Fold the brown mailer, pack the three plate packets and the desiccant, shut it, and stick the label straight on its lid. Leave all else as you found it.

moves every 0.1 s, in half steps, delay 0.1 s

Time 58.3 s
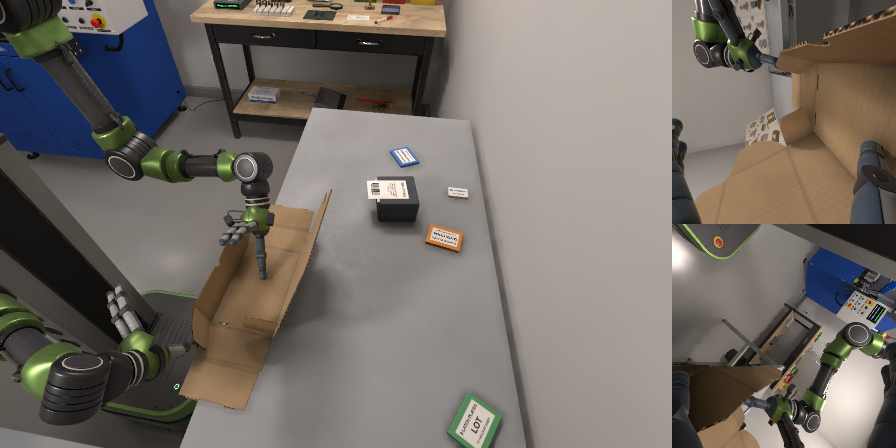C548 R407668333482542589433428520126t500398627i512601629m488601629e328642327 L446664362492524403520596522126t500590638i512399629m488399629e364640432

R568492543496484499500 Lt500519479
R552496560496482499500 Lt500520479
R528498571496480499500t500501500 Lt500520479
R504502576496480499500 Lt500520479
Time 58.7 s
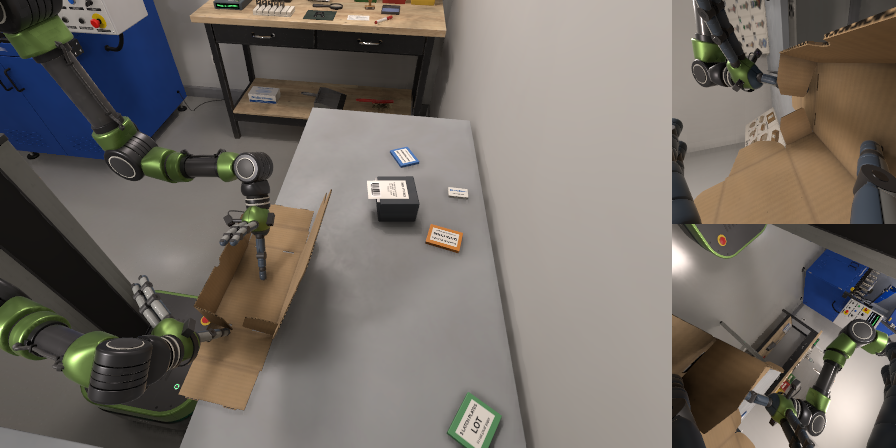C548 R417667339474544586431429516126t500394624i512601629m488601629e338641323 L447664362492524403520596522126t500590638i512399629m488399629e364640432

R483504571496482501500t500502501 Lt500520479
R468504563498486500500 Lt500520479
R468504545 Lt500520479
R473504528 Lt500520479
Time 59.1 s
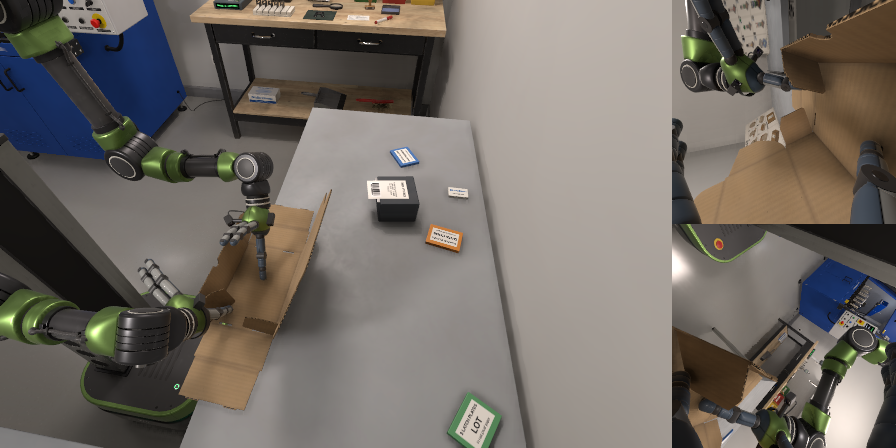C548 R415667350466546582430429511126t500399628i512601629m488601629e339641325 L447664362492524403519596522126t500590638i512399629m488399629e364640432

Lt500520479
R493502505t500496496 Lt500520479
Rt500495496 Lt500520479
Rt500495495 Lt500520479
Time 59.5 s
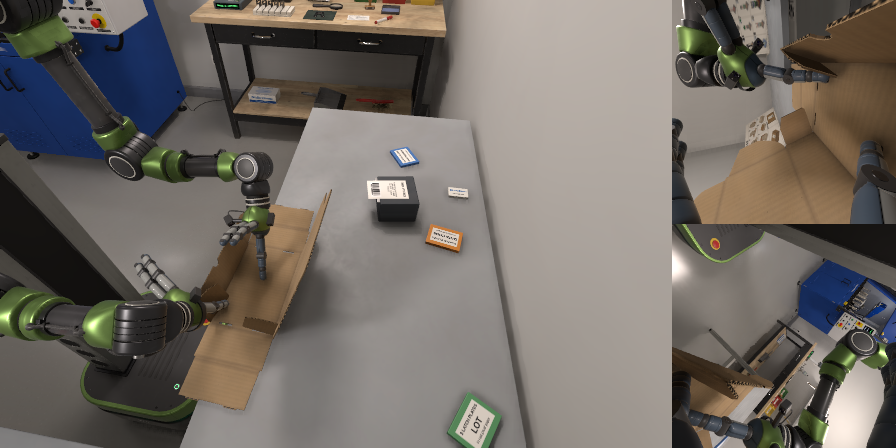C548 R412667353466546582430429510126t500399628i512601629m488601629e336641326 L447664362492524403520596522126t500590638i512399629m488399629e364640432

R502500498t500496496 Lt500520479
R505500495t500498498 Lt500520479
R516498482500502500500 Lt500520479
R528496466500504500500 Lt500520479
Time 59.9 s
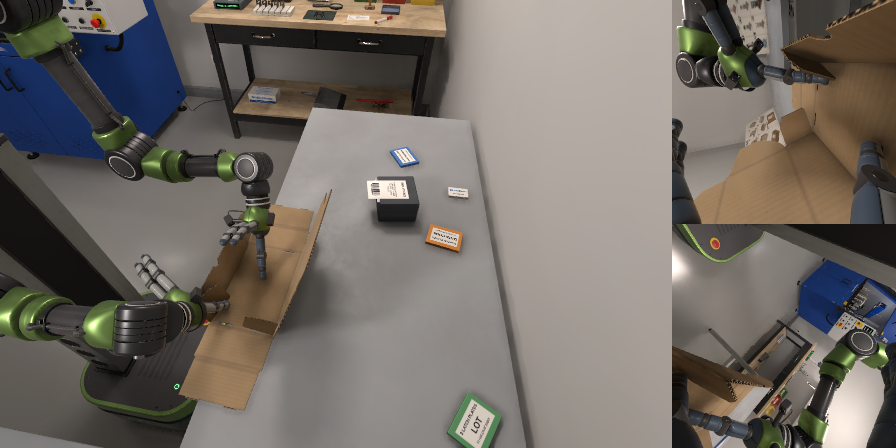C548 R413667353466546582430429510126t500396626i512601629m488601629e336641326 L447664362492524403520596522126t500590638i512399629m488399629e364640432

R531494447502510500500 Lt500520479
R530494435504514499500 Lt500520479
R516496435504516499500t500500499 Lt500520479
R504498439504514501500t500501501 Lt500520479
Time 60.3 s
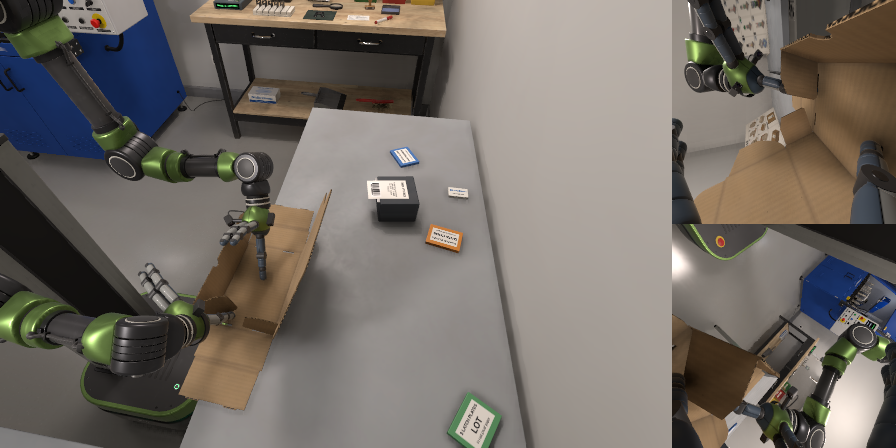C548 R417667345470545584430429513126t500396626i512601629m488601629e340641324 L447664362492524403519596522126t500590638i512399629m488399629e364640432

R495498450502512502500 Lt500520479
R493500463502510500500t500499499 Lt500520479
R493500477500506500500 Lt500520479
Lt500520479
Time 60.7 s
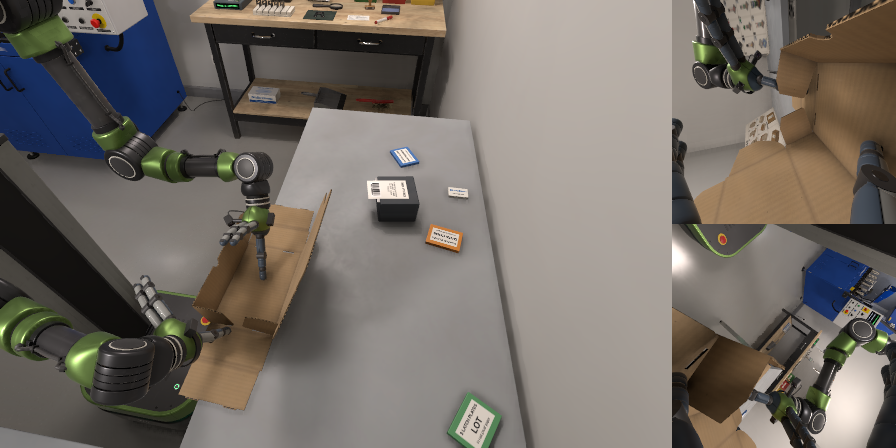C548 R417666337476543587432429516126t500397627i512601629m488601629e340641323 L447664362492524403520596522126t500590638i512399629m488399629e364640432

Lt500520479
Lt500520479
R500500500 Lt500520479
Lt500520479
Lt500520479
Lt500520479
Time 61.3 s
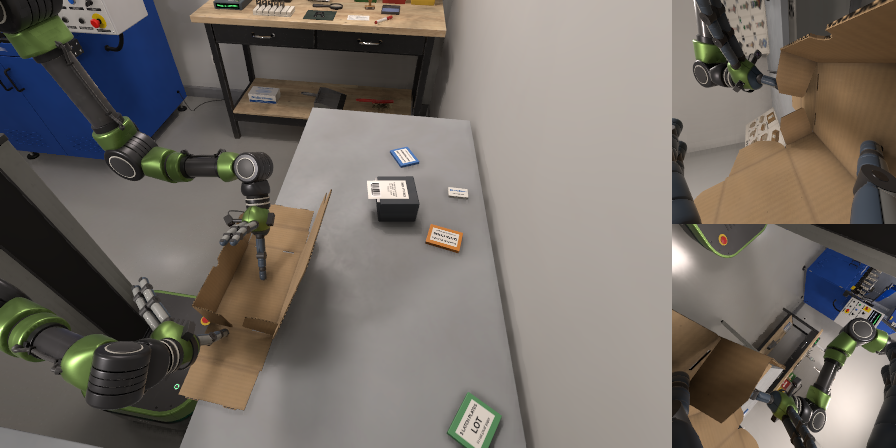C548 R417666337476543587432429517126t500398628i512601629m488601629e339641323 L447664362492524403520596522126t500590638i512399629m488399629e364640432

R500500502 Lt500520479
Lt500520479
Lt500520479
Lt500520479
Lt500520479
Lt500520479
Lt500520479
Lt500520479
Lt500520479
Lt500520479
Lt500520479
Lt500520479
R500498498 Lt500520479
R496484486502504500500 Lt500520479
R493466475504510499500 Lt500520479
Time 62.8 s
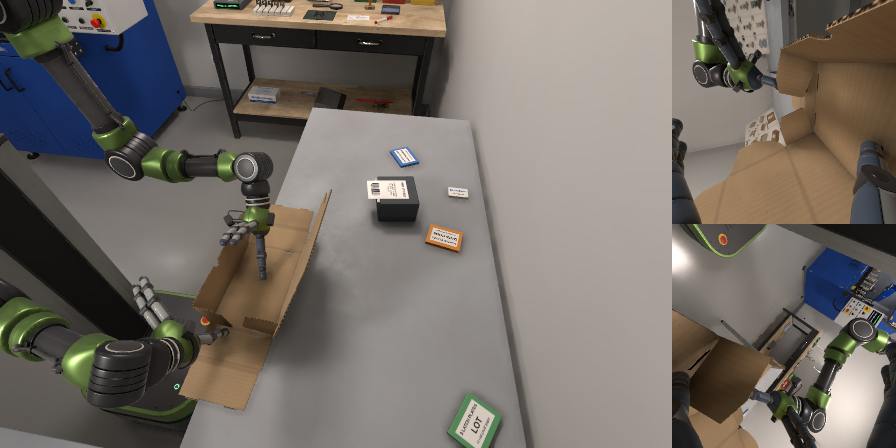C548 R417666337476543587432429517126t500398628i512601629m488601629e339641323 L447664362492524403520596522126t500590638i512399629m488399629e364640432

R493448463512514502500 Lt500520479
R499438460521514505500 Lt500520479
R509440460532512510500 Lt500520479
R516444466540510513500 Lt500520479
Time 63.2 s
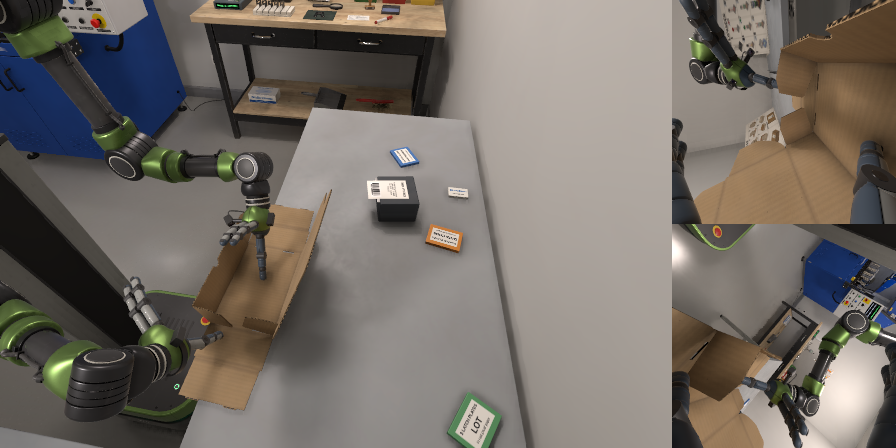C548 R416660332481539590433427517126t500398628i512601629m488601629e339641322 L447664362492524403520596522126t500590638i512399629m488399629e364640432

R520450469544508514500 Lt500520479
R522452471546508514500 Lt500520479
R522454471546506514500 Lt500520479
R522458469548506514500 Lt500520479
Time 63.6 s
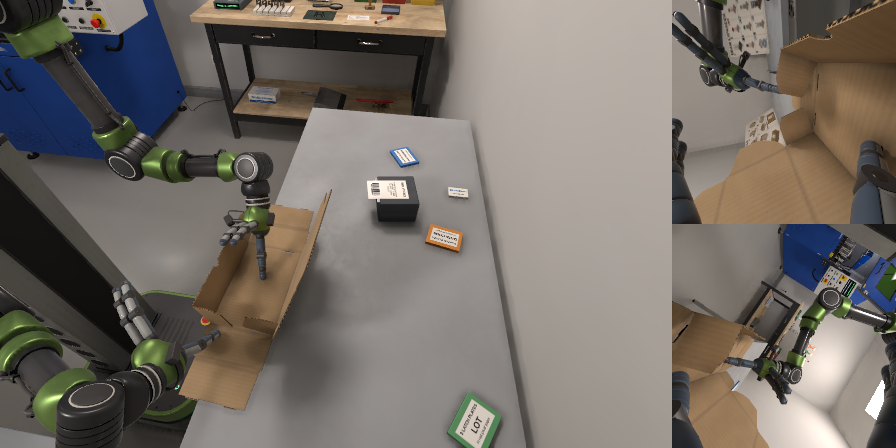C548 R419651328484517597439420504126t500398628i512601629m488601629e344640318 L447664362492524403519596522126t500590638i512399629m488399629e364640432

R522460469548506514500 Lt500520479
R526464470548508514500 Lt500520479
R536472481546508514500 Lt500520479
R551482491546508514500 Lt500520479
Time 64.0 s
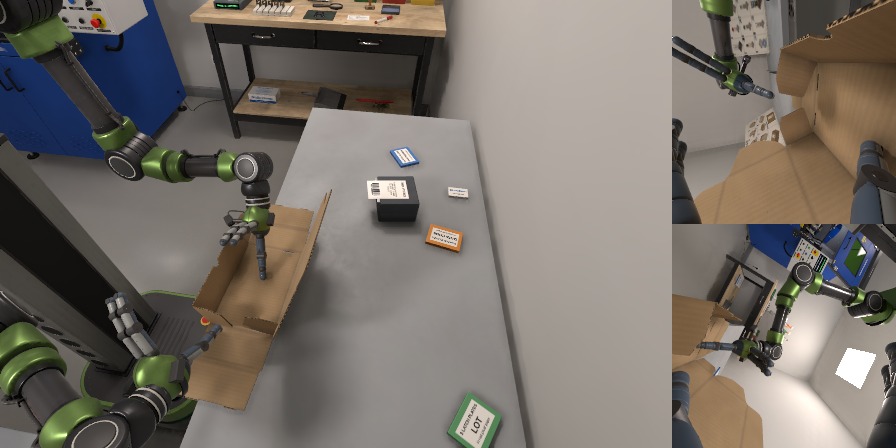C548 R423643323488490599445418484126t500398628i512601629m488601629e349638313 L447664362492524403519596522126t500590638i512399629m488399629e364640432

R567492505546508514500 Lt500520479
R581500515546508514500 Lt500520479
R586506523546508514500 Lt500520479
R588510524544508514500 Lt500520479
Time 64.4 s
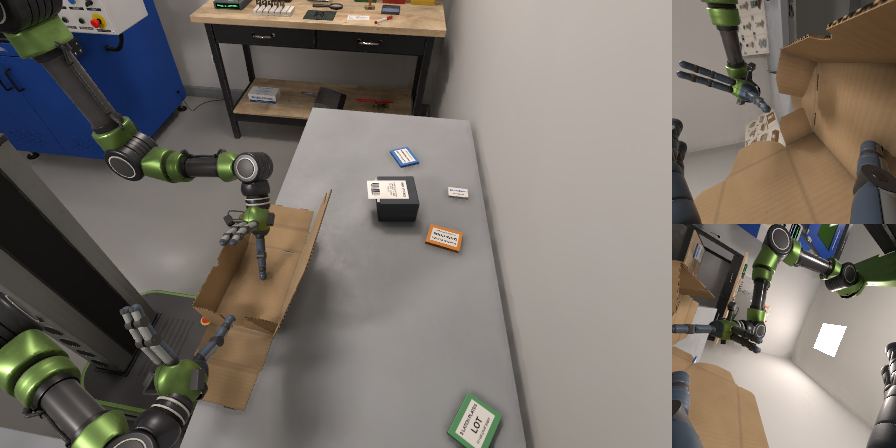C548 R432641322493464593451420465126t500398628i512601629m488601629e355636310 L447664362492524403520596522126t500590638i512399629m488399629e364640432

R580516524540508515500 Lt500520479
R567524519534508512500 Lt500520479
R542532513523506509500 Lt500520479
R519534508 Lt500520479
